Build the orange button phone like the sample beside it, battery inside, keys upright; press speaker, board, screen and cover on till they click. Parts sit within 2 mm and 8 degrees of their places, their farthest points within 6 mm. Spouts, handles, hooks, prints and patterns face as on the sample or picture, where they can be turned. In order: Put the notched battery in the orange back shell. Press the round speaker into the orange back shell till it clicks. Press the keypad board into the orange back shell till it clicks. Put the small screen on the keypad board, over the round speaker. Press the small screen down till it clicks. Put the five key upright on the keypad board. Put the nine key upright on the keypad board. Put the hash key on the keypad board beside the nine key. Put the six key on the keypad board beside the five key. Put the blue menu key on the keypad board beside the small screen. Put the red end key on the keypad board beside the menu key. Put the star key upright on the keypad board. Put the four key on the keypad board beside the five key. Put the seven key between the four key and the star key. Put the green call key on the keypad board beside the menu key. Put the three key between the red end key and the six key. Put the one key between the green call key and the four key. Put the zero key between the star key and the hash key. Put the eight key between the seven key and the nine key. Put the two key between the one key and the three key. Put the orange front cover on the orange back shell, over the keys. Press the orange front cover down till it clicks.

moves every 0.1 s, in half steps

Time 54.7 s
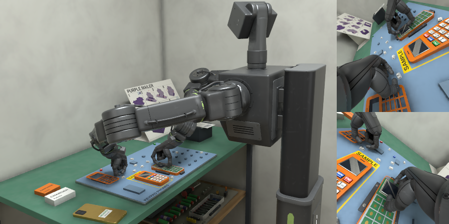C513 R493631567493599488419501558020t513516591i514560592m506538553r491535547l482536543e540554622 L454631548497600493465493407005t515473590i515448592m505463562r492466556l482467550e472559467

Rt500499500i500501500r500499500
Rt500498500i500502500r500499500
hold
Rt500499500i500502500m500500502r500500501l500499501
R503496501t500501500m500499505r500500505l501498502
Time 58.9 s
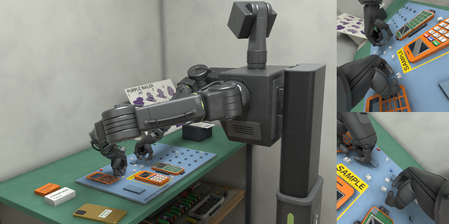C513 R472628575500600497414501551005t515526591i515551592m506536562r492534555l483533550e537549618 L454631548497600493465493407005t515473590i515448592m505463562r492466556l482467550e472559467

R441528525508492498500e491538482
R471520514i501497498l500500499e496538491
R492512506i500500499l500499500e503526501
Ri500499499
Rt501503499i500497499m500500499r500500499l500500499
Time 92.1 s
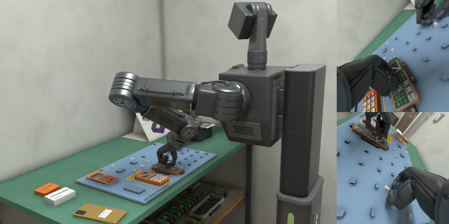C513 R508631612500600500413500450002t515529591i515551592m505536563r492534556l482533550e587554654 L499629562500600500586500450000t514469591i515452592m505464559r492466552l482466547e470543511

hold
hold
L502504499502502499500
L502508499504504498500
L501510497
L501510497t501498499m500500499
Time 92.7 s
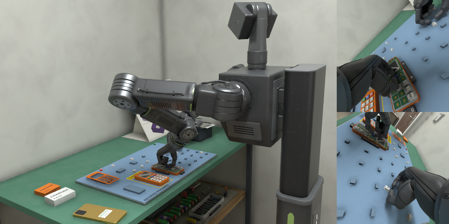C513 R508631612500600500413500450002t515529591i515551592m505536563r492534556l482533550e587554654 L499630562501600501586500448000t514469591i515452592m505464559r492466552l482466547e470544510

Lt500499500i500501500
Lt500501500i500499500m500500501
Lt500502500i500498500m500500501
Lt500503500i500497500
Lt500503500m500500501r500500501l500500501
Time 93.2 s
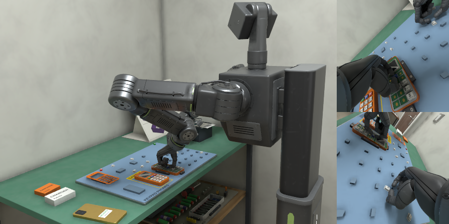C513 R508631612500600500413500450002t515529591i515551592m505536563r492534556l482533550e587554654 L499631562501600502586500448002t514471591i515450592m505464559r492466552l482466547e470545510

Li499498500m500500502r500500502l500501502
hold
Lt500501500
Li500499500
hold
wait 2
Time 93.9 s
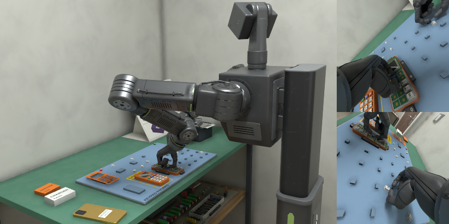C513 R508631612500600500413500450002t515529591i515551592m505536563r492534556l482533550e587554654 L499631562501600502586500448004t514473591i515448591m506464561r492466554l482467549e470545510

hold
L502490499
L499482498m500500501r500501501l500500501
L481476498500492500500t500497499i500502499m499500500
L457476498500484500500m500500498r500500499l500500499e500476476
L422478499500472500500t500499500i500501500m500500501r500500501l500500501e499474465
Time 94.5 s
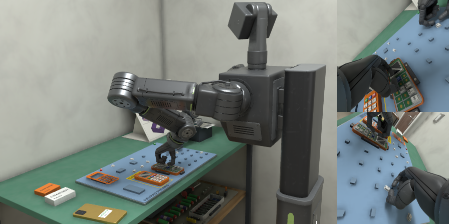C513 R508631612500600500413500450002t515529591i515551592m505536563r492534556l482533550e587554654 L496628562501600502587500451002t514471590i515449591m505464561r492466555l482467549e469542508

L393482502498462501500t500499500i500501500m500500499r500500499l500500499e497474460
L370484501498454501500r500500499l500500499e498480459
L359486502498448501500t500501500i500500501m500500501r500500501l500500501e498486468
L354490500501446502500e499494478
R501498497 L352494501499446503500
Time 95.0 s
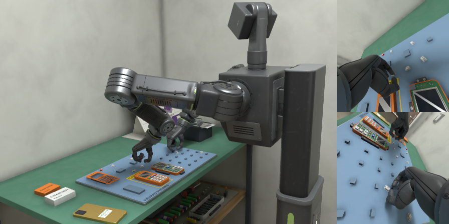C513 R508631612500600500413500450002t515529591i515551592m505536563r492534556l482533550e587554654 L471625563501600501598499480002t514471590i515449592m505464562r492466555l482467550e469538500

L352502501499446503500
L352506501498446501500
L361510501499450503500e499526527
L374514500499454503500e501528535
L398522499499464503500e502532537
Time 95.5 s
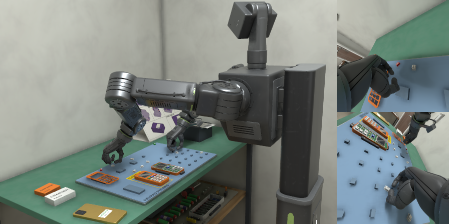C513 R508631612500600500413500450002t515529591i515551592m505536563r492534556l482533550e586554654 L442626563501600500599499516002t514472590i515449592m505464562r492466556l482467550e468542503

L425530500501472502500e502538537
L456528501
L480522500501492502500
hold
hold
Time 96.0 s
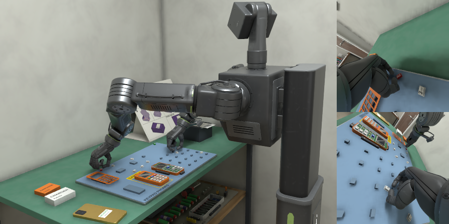C513 R508631612500600500413500450002t515529591i515551592m505536563r492534556l482533550e587554654 L432631564500600500596500529002t514472590i515449592m505464562r492466556l482467550e469547507

hold
hold
L501504506
L499506512
L499508512500502500500
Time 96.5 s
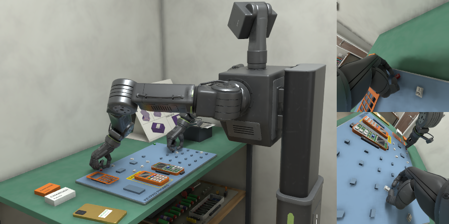C513 R508631612500600500413500450002t515529591i515551592m505536563r492534556l482533550e587554654 L432632565500600500596500529002t514472590i515449592m505464562r492466556l482467550e469548508

L499508507
hold
hold
hold
Lt500497500i500503499
Lt500495500i500506499
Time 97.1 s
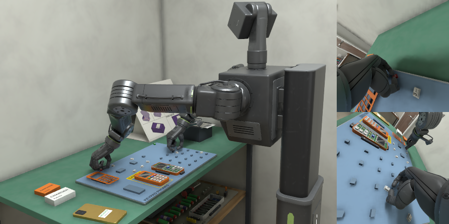C513 R508631612500600500413500450002t515529591i515551592m505536563r492534556l482533550e587554654 L431633566500600500596500528001t514470590i515451592m505464562r492466556l482467550e469549509

hold
Lt500496500i500505500
Lt501499499i501502499r500500499l501500499
Lm500500498r500500498l501500498
Li501502498
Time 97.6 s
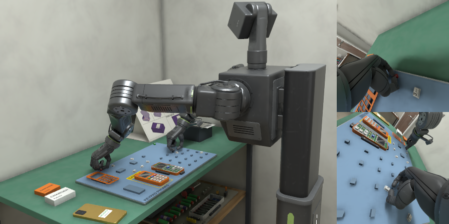C513 R508631612500600500413500450002t515529591i515551592m505536563r492534556l482533550e587554654 L431633566500600500596500528000t515469591i516453592m505464561r492466555l482467549e469549509

Lm500500498r500500498l500500498
hold
Li500501499m500500498r500499498
hold
hold
